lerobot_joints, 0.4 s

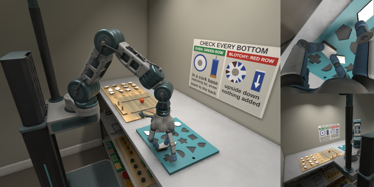R joints 78 -34 28 108 0 43 -44, 366 -426 48, 0 0 -100, 100 0 0, 28, tips 0 -23 157, 97 0 156, 0 23 158, -97 0 156. Torso joints 587. Base. Camera 25 -924 558, 39 83 -40, 90 -43 -1
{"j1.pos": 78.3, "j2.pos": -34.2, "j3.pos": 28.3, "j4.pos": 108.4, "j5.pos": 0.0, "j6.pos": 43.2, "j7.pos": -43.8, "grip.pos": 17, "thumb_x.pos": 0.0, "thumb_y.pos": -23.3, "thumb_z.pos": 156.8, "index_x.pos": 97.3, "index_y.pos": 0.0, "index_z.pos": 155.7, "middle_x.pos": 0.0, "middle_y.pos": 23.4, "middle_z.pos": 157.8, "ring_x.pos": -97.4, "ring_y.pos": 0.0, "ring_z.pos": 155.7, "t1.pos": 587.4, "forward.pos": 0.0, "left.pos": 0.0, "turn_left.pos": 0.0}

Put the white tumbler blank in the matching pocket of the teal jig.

{"j1.pos": 78.2, "j2.pos": -34.2, "j3.pos": 29.8, "j4.pos": 109.1, "j5.pos": 0.0, "j6.pos": 41.0, "j7.pos": -43.8, "grip.pos": 8, "thumb_x.pos": 0.0, "thumb_y.pos": -13.9, "thumb_z.pos": 152.8, "index_x.pos": 97.0, "index_y.pos": 0.0, "index_z.pos": 155.9, "middle_x.pos": 0.0, "middle_y.pos": 5.8, "middle_z.pos": 149.8, "ring_x.pos": -97.5, "ring_y.pos": 0.0, "ring_z.pos": 155.6, "t1.pos": 587.5, "forward.pos": 0.0, "left.pos": 0.0, "turn_left.pos": 0.0}
